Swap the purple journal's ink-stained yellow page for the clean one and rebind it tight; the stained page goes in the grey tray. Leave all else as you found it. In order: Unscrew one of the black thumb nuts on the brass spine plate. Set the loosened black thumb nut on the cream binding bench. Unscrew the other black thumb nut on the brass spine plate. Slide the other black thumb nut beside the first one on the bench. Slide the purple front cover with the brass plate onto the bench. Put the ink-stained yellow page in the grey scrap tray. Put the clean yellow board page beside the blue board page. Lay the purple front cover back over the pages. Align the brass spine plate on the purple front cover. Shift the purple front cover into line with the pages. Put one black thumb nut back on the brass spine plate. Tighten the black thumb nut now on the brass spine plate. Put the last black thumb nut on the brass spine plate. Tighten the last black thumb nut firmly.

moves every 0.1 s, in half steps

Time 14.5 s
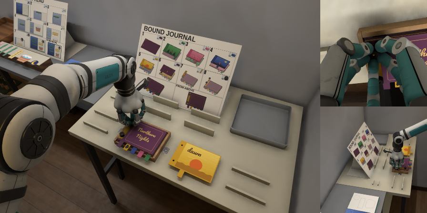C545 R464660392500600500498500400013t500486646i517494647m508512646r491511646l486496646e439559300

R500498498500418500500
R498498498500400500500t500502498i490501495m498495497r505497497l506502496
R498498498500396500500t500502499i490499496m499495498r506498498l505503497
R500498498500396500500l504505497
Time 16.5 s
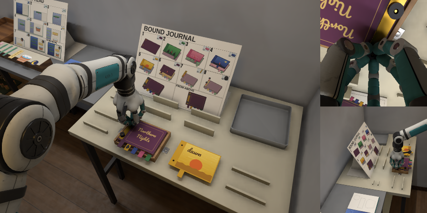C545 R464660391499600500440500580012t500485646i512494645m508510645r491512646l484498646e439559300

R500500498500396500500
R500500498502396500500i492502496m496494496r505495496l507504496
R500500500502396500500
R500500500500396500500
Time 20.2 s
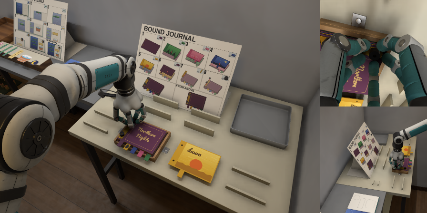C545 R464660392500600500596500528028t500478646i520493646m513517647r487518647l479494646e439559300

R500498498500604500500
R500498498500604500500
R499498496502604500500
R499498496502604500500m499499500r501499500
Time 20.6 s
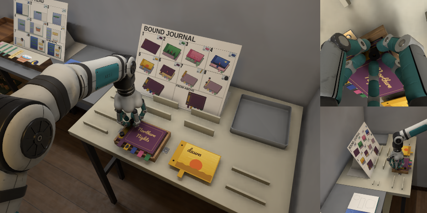C545 R464660392500600500588500452028t500478646i520493646m513517647r487518647l479494646e439559300

R499496496500602500500t500504501i497501501m497496500r503496500l503501501
R500498498500602500500t500507501i493502501r503495500l507502501
R500498498500604500500t500505500i495501500m497496500r500499499l505501500
R498500498500604500500t500506500i494502500m497495500l506501500
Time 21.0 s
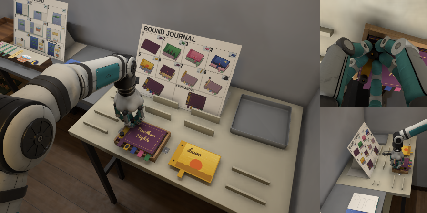C545 R464660391500600500529500404021t500482648i517494648m510513647r494521647l484496647e439559300

R498500498500592500500t500503499i496502498m499498499r498491498l502500499
R498500498502554500500t500507497i492504496m497495497r497485497l507499497
R497500496500506500500t500508495i489504493m495494495r503486495l510501494
R499500496500452500500
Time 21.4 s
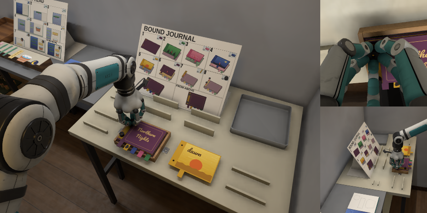C545 R464660392500600500504500400014t500484647i516495647m508511646r491512646l485497646e439559300

R499498496500414500500t500506496i490503494m496495496r504496497l507501496
R499498496500398500500t500505497i491500495m498496497r505498497l506501497
R500498498500394500500i491498496m499496498r506499498l505503497
R500498498500396500500t500503499i490498496m499495498l504507497
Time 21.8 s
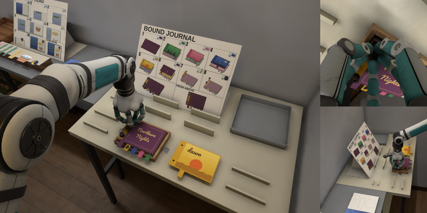C545 R464660392500600500572500430014t500486646i514495646m508513646r491512646l486491646e439559300

R500498498500396500500i493500497m498493497r506497498l504510497
R502498498500396500500t500504498i493503496m498495497r504495497l505507497
R501498496500394500500i492503495m499492496r505494496l505509496
R501500496500394500500t500505498i491503495m498493497r506494496l507505496
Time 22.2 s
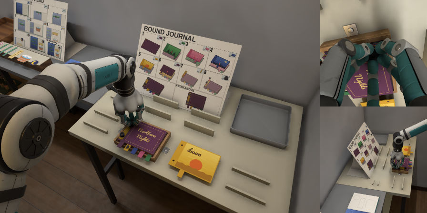C545 R464660392500600500600500501013t500486646i515497647m507513646r490512646l487492646e439559300

R502498498500396500500i489501495m496495497r506494496l507504496
R500498498500396500500t500505497i490500495m495495496
R500498498500396500500i492500496m494495496l507504496
R500498498500396500500i493500496l507503496
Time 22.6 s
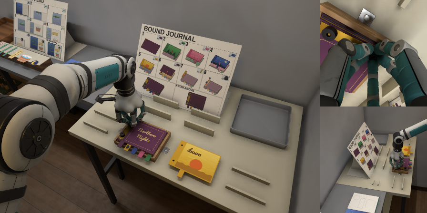C545 R464660392500600500571500571013t500486646i513496646m506513645r490512646l488492646e439559300

R500498498500396500500
R500498498500396500500
R500498498500396500500i493500497m495496497
R500498498500396500500
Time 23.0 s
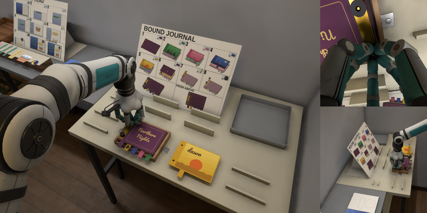C545 R464660391500600500501500600013t500486646i513496646m506513645r490511646l488491646e439559300

R500498498500396500500
R500498498500396500500
R500498498500396500500i493499497m495496497l508503496
R500498498502396500500
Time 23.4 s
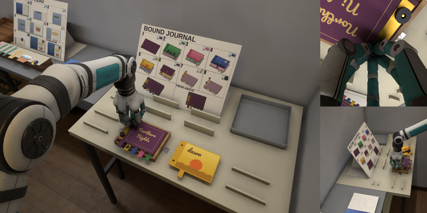C545 R464660391500600500430500572013t500486646i513496646m506513645r490511646l488491646e439559300

R500498498502396500500
R500498498500396500500
R498500498500394500500
R498500498500396500500
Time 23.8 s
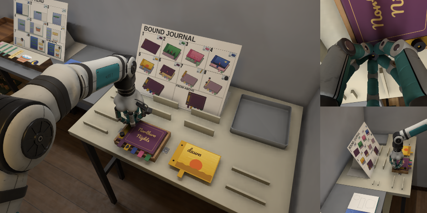C545 R464660392500600500400500501013t500486646i513496646m506513645r490511646l488491646e439559300

R498498498500396500500
R500498498500396500500
R499500496502396500500
R499500496502396500500i493499496m495497497r507495496l508502495
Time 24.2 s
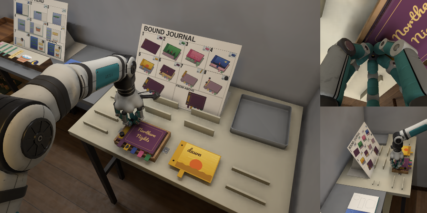C545 R464660392500600500428500431013t500486646i513495646m506513645r490511646l488491646e439559300

R499498496500412500500
R499498496500452500500
hold
R497498496500498500500
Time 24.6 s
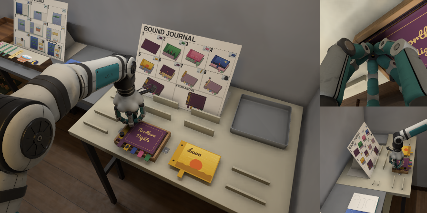C545 R464660392500600500453500412013t500486646i513495646m505513645r490511646l488490645e439559300

hold
hold
Rt500504498i496499498m497498498r504497498l505502497
R500498498500506500500t500501500i499500500m499500500r501499500l501500500
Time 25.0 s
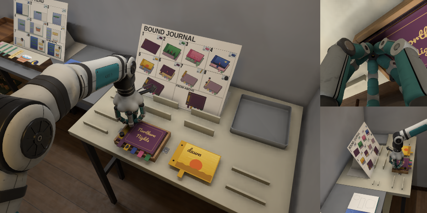C545 R464660392500600500453500412013t500485646i514495646m506514645r490511646l488490645e439559300

R500496498500542500500t500499500i501500500m500501500r500501500l499500500
R499498496500582500500m500501500r500501500
R499498496500600500500t500499499i501500499m500501499r499501499l499499499
R500498498500604500500t500499500m501501500
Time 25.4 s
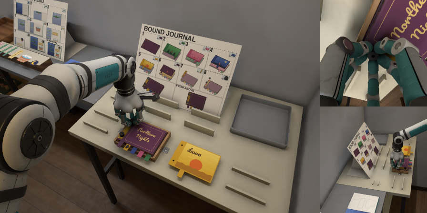C545 R464660392500600500411500454017t500483646i515494646m506515645r490513646l486490645e439559300

R500496498500604500500t500496500i504499500m503503500r497503500l497498500
R500496498500604500500t500496500r497503500l497499500
R500496498500604500500l497500500
R500498498500604500500t500498500i503499501m503501501r499502501l497502501
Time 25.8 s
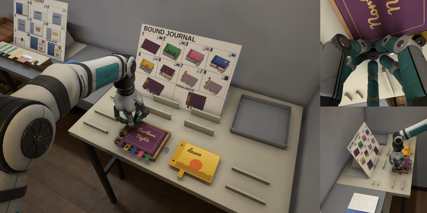C545 R464660392500600500404500529024t500480646i518493646m509517645r487516646l483489645e439559300

R501498496500604500500m503501501r500502501l497503501
R501498496500604500500m503500501l497503501
R500498498500604500500i501500500
R500498498500604500500m502500500
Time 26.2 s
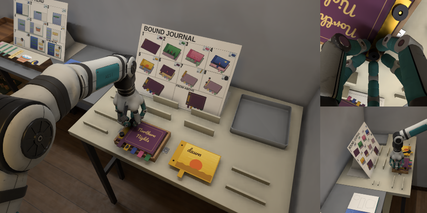C545 R464660392500600500453500588026t500479646i520493646m512517646r487517646l480492646e439559300

R500498498500604500500l499501500
R500498498500604500500i501500500
R500498498500604500500
R499498496500604500500
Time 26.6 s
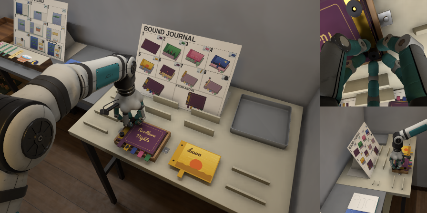C545 R464660392500600500529500596027t500479646i521493646m513517646r487517646l480493646e439559300

R499498496500604500500
R500498498500604500500
R500498498500604500500t500499501
R500496498500604500500
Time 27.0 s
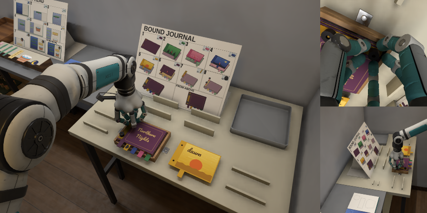C545 R464660392500600500588501548027t500479646i521493646m513517646r487517646l480493646e439559300

R499496496500604500500
R499498496502604500500
R500498498502604500500
R500498498500604500500
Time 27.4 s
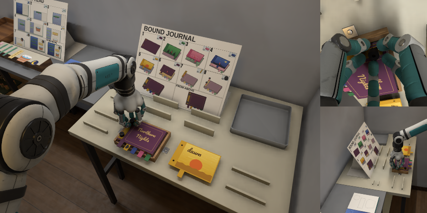C545 R464660392500600500596500472028t500478647i521493646m513517646r487517646l480493646e439559300

R500498498500604500500t500502499
R500498498500604500500t500505499i497501500m498497500r502497500l503501500
R499498496500604500500t500506499i494503500m496495500r503496500l506502500
R499498496500604500500t500504500i491503500m496495500r499499500l504501500
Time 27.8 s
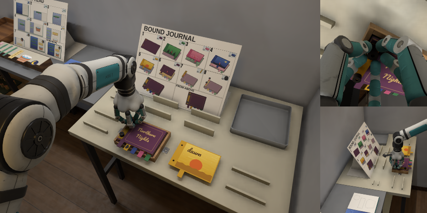C545 R464660391500600500549500413022t500482646i517494647m511515647r492519647l483495646e439559300

R498498498500604500500t500504500i496502500l504501500
R498500498500594500500t500499500i499500500m497496500l500499500
R496500499500558500500t500503498i496501497m498497498r498490498l504500498
R496498499500512500500t500506497i492503496m496494496r497486497l510501495
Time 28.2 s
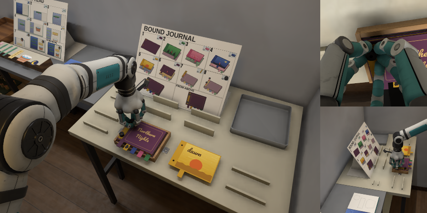C545 R464660391500600500497500400017t500483646i513496646m508511646r494518646l483496647e439559300

R496498501500456500500t500507496i492503495m496495495r495486497l512502494
R498498498500414500500t500505497i494501496m496495496r502494497l508501496
R497498496500398502500t500506497i493500496r504496497l508502496
R499496496500396502500t500505498i493498497m497494496r505496497l507504496
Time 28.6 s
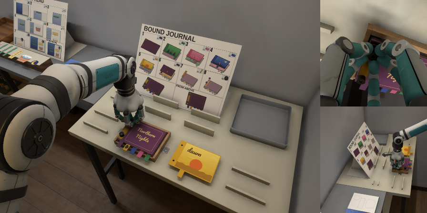C545 R464660392500600500555500416013t500485645i514498645m507512645r492513645l486492646e439559300

R500496498500396500500i492497497m497493496r505496497l506508496
R500498498502396500500t500502499m498494497r504497498l503510497
R500498498500396500500t500501500i494496498m499494498r504497498l502511498
R501498496500396500500t500502499i496497499
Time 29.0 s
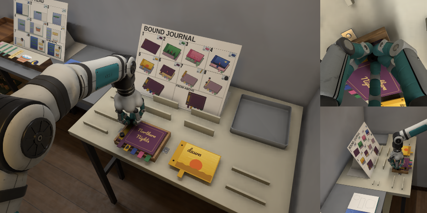C545 R464660392500600500598500479015t500485646i510495644m509511645r493517646l488488646e439559300

R501498494500394500500i497502498m497496497r501493497l504509497
R503498493500394500500t500504498i497503498m496496497r502490496l504510497
R501498496500396500500t500503498i496503497m495496496l505507496
R501498496500432500500
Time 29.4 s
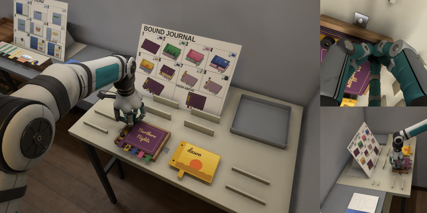C545 R464660392500600500586500551013t500486645i510495644m509509645r493515646l488491645e439559300

hold
R502498498500496500500
hold
Rm495497497
R500498498500500500500t500502499i497502498m497498498r502494497l504505497
Rt500501500i499501500m499499500r501498500l501502500
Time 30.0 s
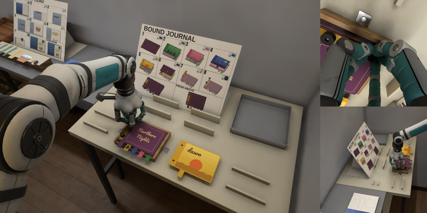C545 R464660392500600500583500556014t500486645i510495644m510510645r492516646l487490646e439559300

Rt500499500i501500500m501500500r500501500l499500500
Rm501500500
Rt500499500i501500500m501501500r499501500
Rt500499500i501500500l499500500
Rt500497500i503499500m502503500r497503500l497500500
hold
Rr497503500l497500500
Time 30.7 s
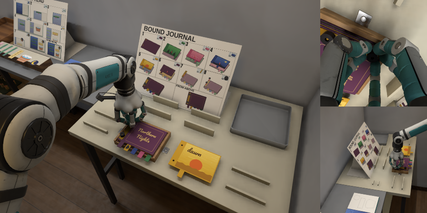C545 R464660392500600500583500556021t500482645i513494644m512513645r490518646l484489645e439559300

Rm500501500r499501500
R499496496r500499500l498499500
R501490496
R503486495i502499500m500501500l498500500
Rt500498501i504499502m501503501r499499501l498502501
